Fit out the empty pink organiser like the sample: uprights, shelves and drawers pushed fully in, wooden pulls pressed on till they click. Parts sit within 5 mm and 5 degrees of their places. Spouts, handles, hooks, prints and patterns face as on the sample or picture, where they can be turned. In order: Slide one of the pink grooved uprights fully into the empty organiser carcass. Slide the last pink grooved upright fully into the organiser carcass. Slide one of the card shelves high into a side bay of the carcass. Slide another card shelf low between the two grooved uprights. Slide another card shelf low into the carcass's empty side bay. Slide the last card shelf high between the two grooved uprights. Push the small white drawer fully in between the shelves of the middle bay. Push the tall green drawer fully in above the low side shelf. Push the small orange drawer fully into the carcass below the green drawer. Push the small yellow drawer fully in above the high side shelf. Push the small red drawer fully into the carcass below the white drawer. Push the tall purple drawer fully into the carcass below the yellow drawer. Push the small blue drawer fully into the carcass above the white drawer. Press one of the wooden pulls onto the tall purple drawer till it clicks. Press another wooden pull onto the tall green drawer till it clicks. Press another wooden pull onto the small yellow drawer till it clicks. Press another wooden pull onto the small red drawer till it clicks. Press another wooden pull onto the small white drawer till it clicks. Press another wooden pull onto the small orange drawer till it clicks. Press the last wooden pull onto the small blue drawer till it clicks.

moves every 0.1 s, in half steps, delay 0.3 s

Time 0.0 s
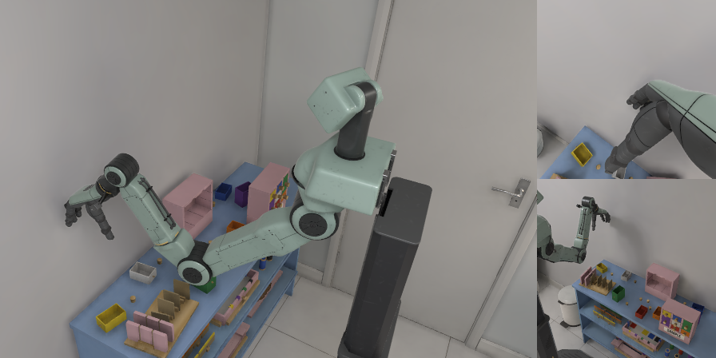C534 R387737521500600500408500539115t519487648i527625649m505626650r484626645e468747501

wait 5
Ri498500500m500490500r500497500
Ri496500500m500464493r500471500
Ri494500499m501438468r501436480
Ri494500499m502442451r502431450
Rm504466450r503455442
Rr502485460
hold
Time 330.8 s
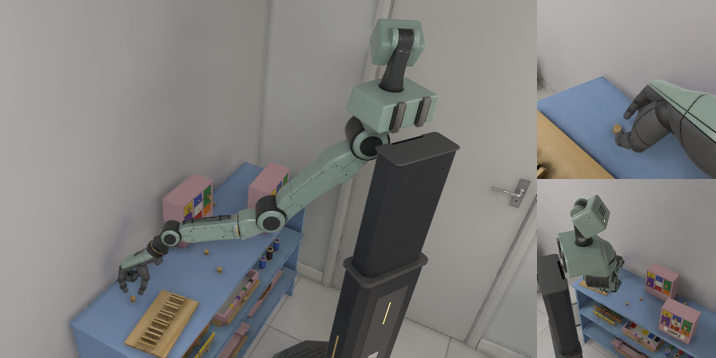C534 R405831547497597474401500513019t519530649i520583650m508553589r486549579e519751566

R499512496
R500504498
hold
hold
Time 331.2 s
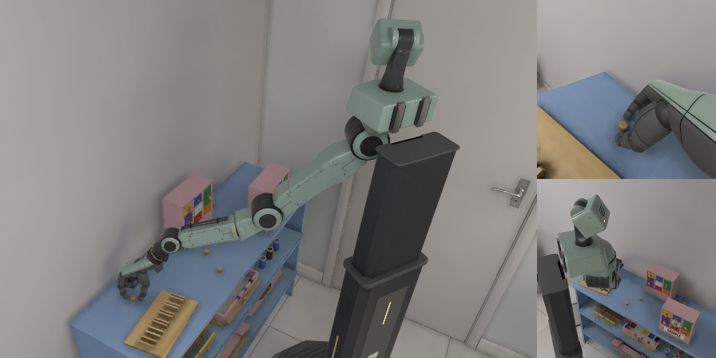C534 R405836545496597474401500513019t519530649i520583650m508553589r486549579e516748566

Rt500503500i500497500
Rt500506500i500493500
Rt500509500
Rt500505500i501493500
Rt500505500i501494500
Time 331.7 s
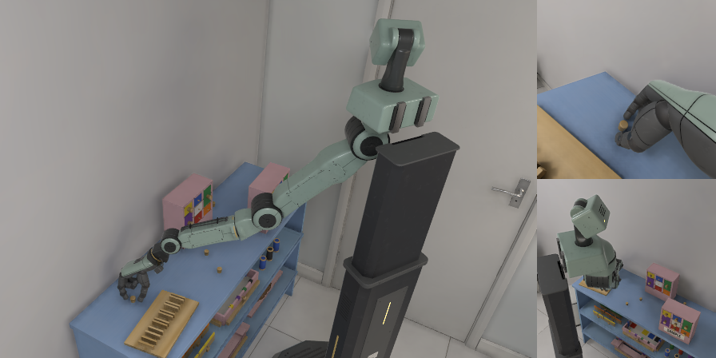C534 R405836545496597474401500513017t519531649i520581650m508553589r486549579e516748566

Rt500502499i500496499
Rt501508498i501492498m500499499r500500499
Rt501513496i502487496m500500496r500500496
Rt501515495i502486495
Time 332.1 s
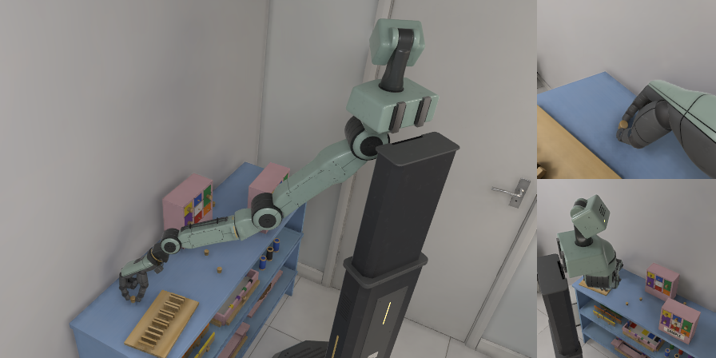C534 R405836545496597474401500513006t519538649i521574651m508553589r486549579e516748566

Rt501516495i502485495m500500496r500500496
Rm500500496r500500497
Rr500500497
Rm500500496r500501497
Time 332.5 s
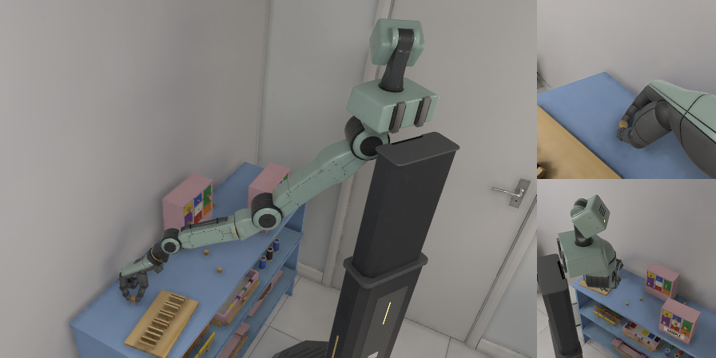C534 R405836545496597474401500513004t519540648i521572650m508553585r486549576e516748566

R500498500
R500492500m500500496r500501497
R502486502502500500500
R507476509506494501500m500500497r500501497
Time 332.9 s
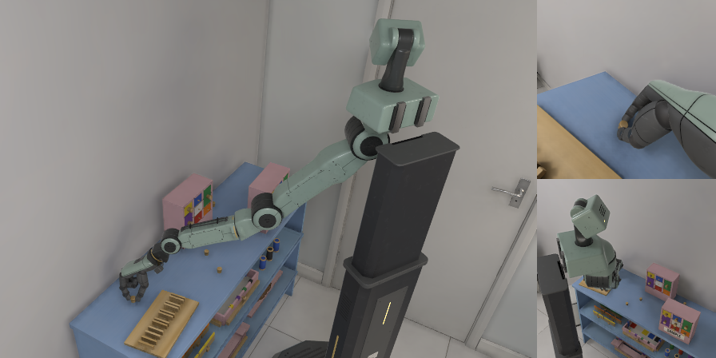C534 R405836545496597474401500513003t519540648i521572650m508553581r486549572e516748566

R515468520510488501500m500501497
R525472534516480504500
R532482545521474505500
R536490548524474503500
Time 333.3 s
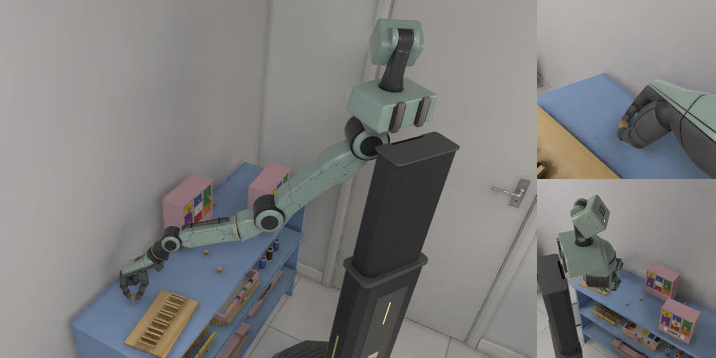C534 R406832547496597477401499510004t519540648i521572650m508553577r486551569e521752567

R536492548524474503500
R536494548526472504500
R534494545525472506500
R536496548523472505500
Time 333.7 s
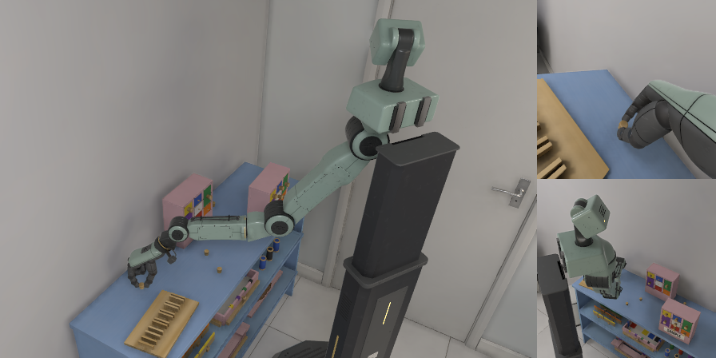C534 R413829557496600493400495491004t519540648i521572650m508554575r486551568e531759570

R538496548524474503500
R536496548526474504500
R536498546526474504500
R538498548524474503500
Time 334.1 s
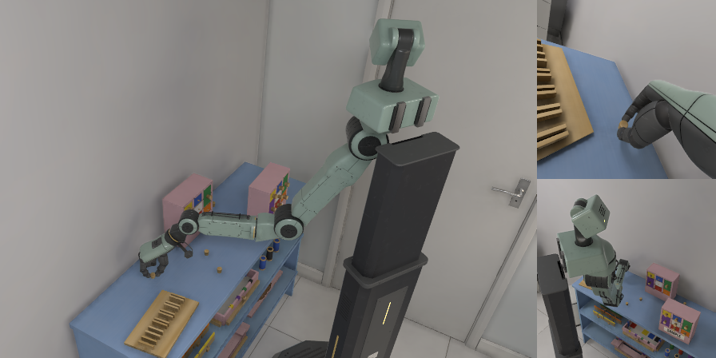C534 R421827568491599510405495469004t519540648i521572650m508554575r486551568e540764573

R538496548524474503500
R538496548525474506500
R538498548525474506500
R538498548526474504500
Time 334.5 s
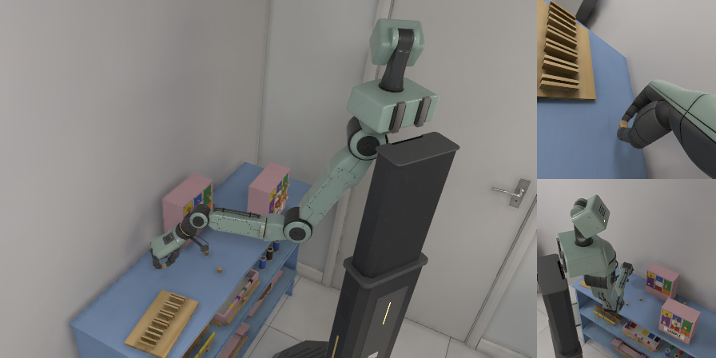C534 R429826580484595526413499450004t519540648i521572650m508554575r486551568e548768574

R538498548526474504500
R537498550525474506500
R535496550525474506500
R536496548527476506500
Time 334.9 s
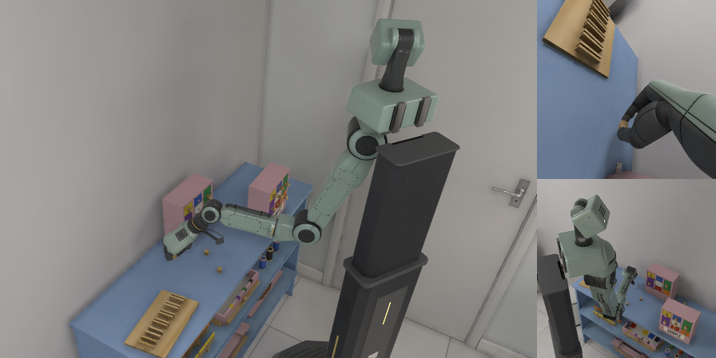C534 R437825591473588540425507434004t519540648i521572650m508554575r486551568e557771576

R535496550527476508500
R535498550527478508500
R533498549529478508500
R531496549529478512500
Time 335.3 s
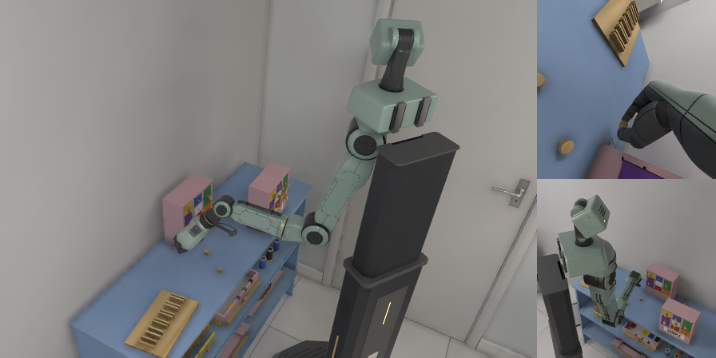C534 R444824602460577550439518423004t519540648i521572650m508554575r486551568e566774576

R531496549528480514500t503515496r500501499
R534496547528482514500
R534496545528484516500
R532494545530486518500
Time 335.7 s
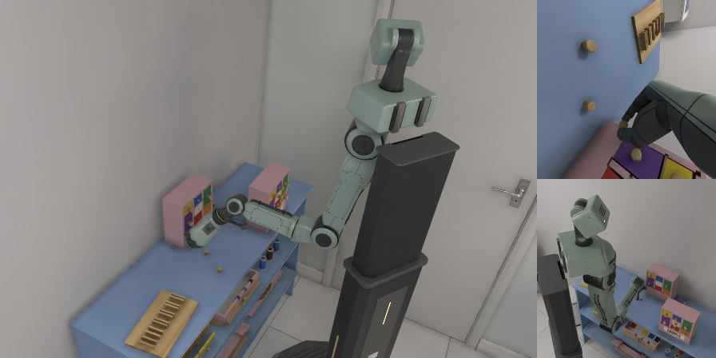C534 R451822613445562556450530418004t519540648i521572650m508554575r486551568e575775575

R532496545530486518500
R528498542528486516500t501513496i502487496
R522498542526486516500
R514498532520490513500
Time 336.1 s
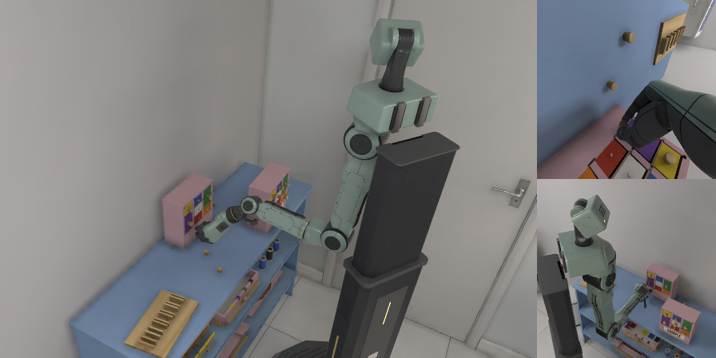C534 R458820624429538560457543421004t520540649i521572650m508554575r486552567e583776571

R505498523513496508500t501512497
R500500512506498503500i502488496
hold
R500500500
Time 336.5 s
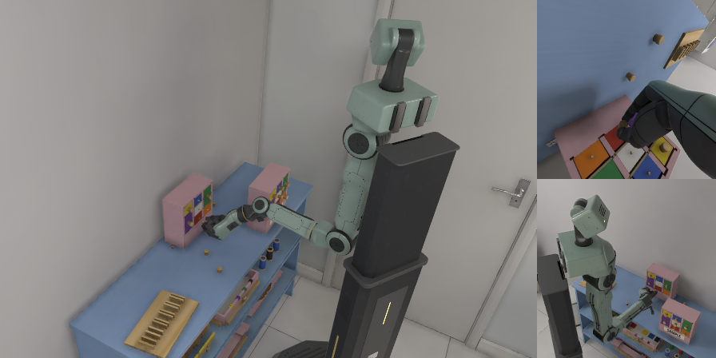C534 R461819631422523558458550424004t520540648i521572650m508554575r486552567e586776570

Rt502512497
Ri502489497
Rt501511497
hold
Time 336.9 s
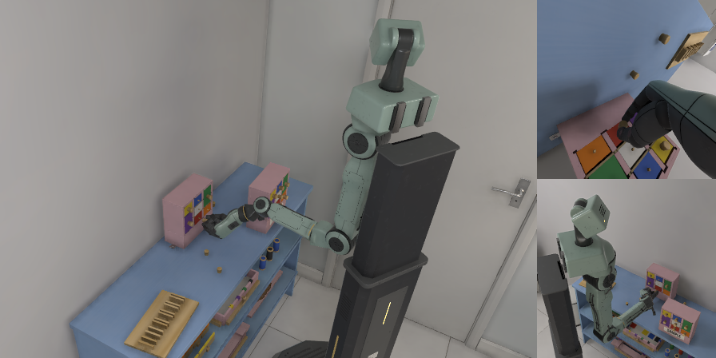C534 R461819632422522558458551425004t520540649i521572650m508554575r486552567e585776571

Rt501510497i501490497
Rt501508497i501491497
R496498501t501508498i501492498
R491498505
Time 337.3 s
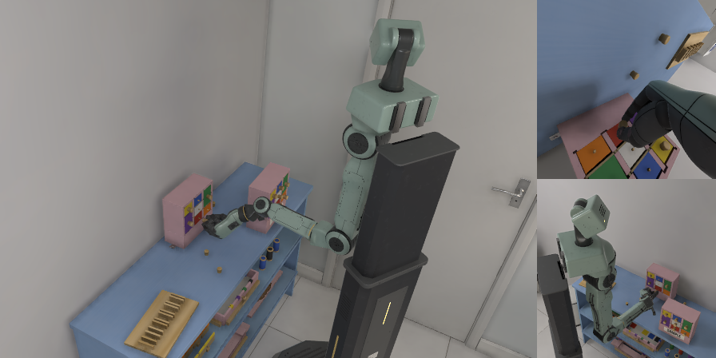C534 R461819632422522558458551425004t520540649i522572650m508554575r486552567e585776571

R489498505t501511497i501489497
R489498505498500498500t501511497i502488496
R491498505t501510497i502490496
R493500503t501509497i502491497
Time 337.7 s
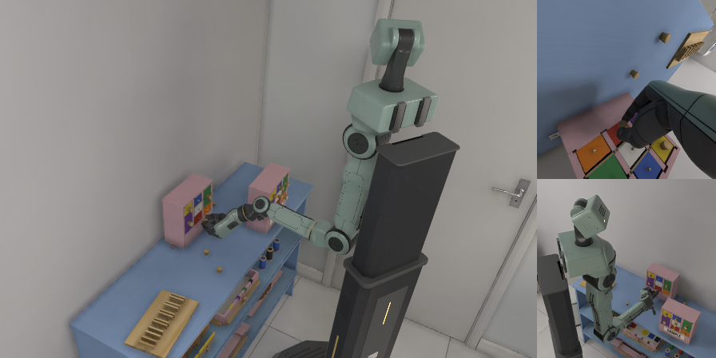C534 R460819633422522558458551425005t520540649i521573651m508554575r486552567e584776571

R493502503
R493500503t501513496i501487496
R493498503t502515496i502485495
R493500505
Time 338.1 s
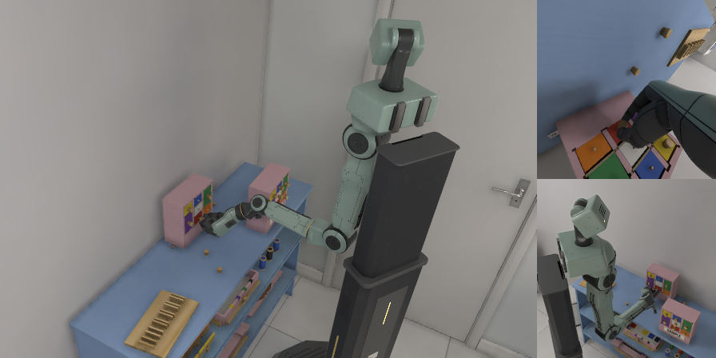C534 R458819634422523558459551424004t520540648i522572650m508554575r486552567e582776573

R493500505
R495500503
R498500502
hold
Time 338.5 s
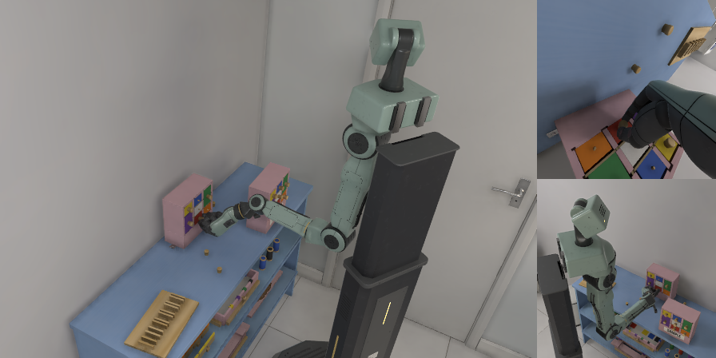C534 R457819635422523558459551424004t520540648i521572650m508554575r486552567e581776574

hold
hold
Rt501510497i501490497
Rt500503499i500497499
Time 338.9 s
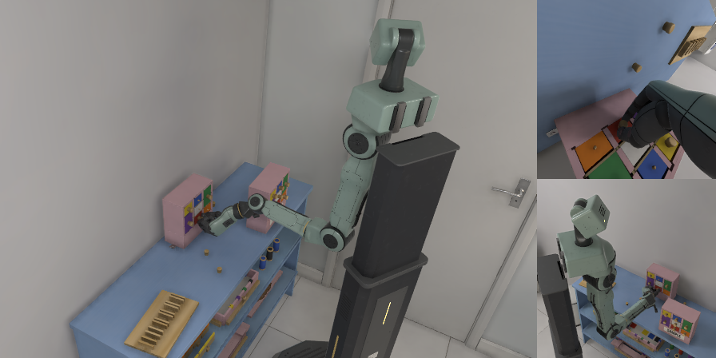C534 R456819635422523558459551424004t520540649i522572650m508554575r486552567e580776574

Rt500499500i500501500
R498500500
Rt500499500i500501500
hold
Rt501497500i500503500
Rt500492500i499508500m500500502r500498504
Rt500491500i499508500m500498509r500499506
Rt500494500i499505500m500499507r500499508
Rt500498500m500500507r500499507
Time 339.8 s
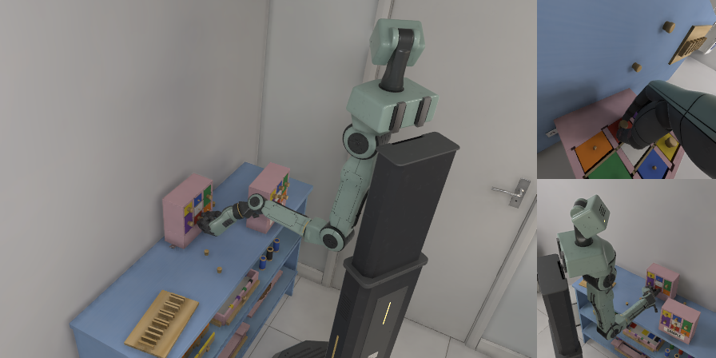C534 R456819635422523558459551424011t520535649i521577650m508554576r486551568e580776574

Rm499501504r500499506
Rm499501504r500499504
Rm500500503
Rr500499501
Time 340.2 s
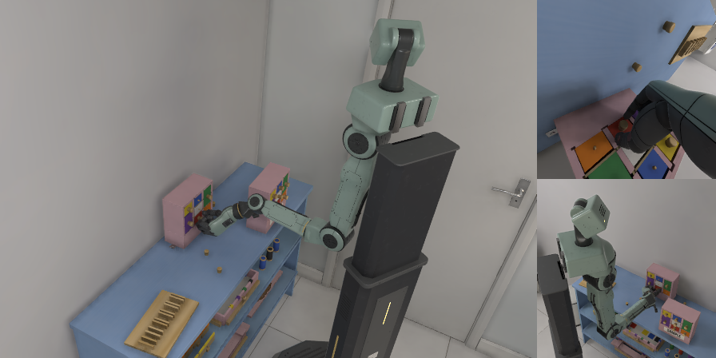C534 R456819635422523558459551424019t520529649i520582650m508553585r486549577e580776574

Rm500500502
R502500500m500500502
R507500497
R515500492
R531500484
R539498483498502500500
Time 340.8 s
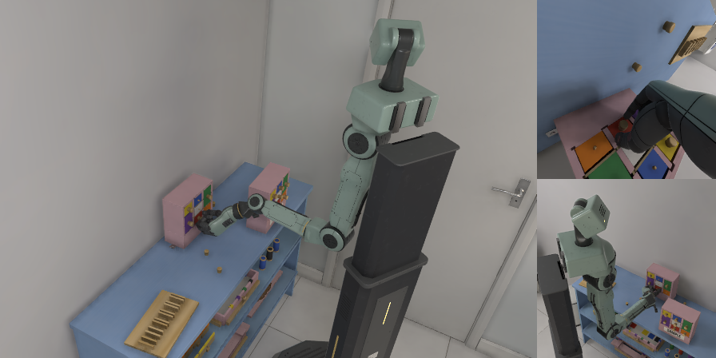C534 R456819635422523558459551424019t520529649i520583650m508553589r486548580e581776574

R539490498491510495500
R532482515481520489500
R524480528476524486500
R515478533476526486500
